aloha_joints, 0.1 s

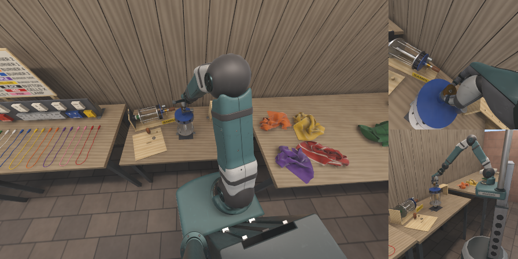R joints -4 26 113 3 14, 622 60 307, 2 14 -99, 99 -12 0, 11, tips 15 28 124, 15 65 125, 7 44 65. Torso joints 704. Camera 10 154 926, 56 -15 -82, -26 -96 0
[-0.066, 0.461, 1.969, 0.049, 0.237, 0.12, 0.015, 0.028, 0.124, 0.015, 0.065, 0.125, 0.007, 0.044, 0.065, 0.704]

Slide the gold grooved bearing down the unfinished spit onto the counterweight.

[-0.067, 0.482, 1.972, 0.025, 0.238, 0.00, 0.016, 0.033, 0.122, 0.016, 0.060, 0.124, 0.007, 0.044, 0.065, 0.704]
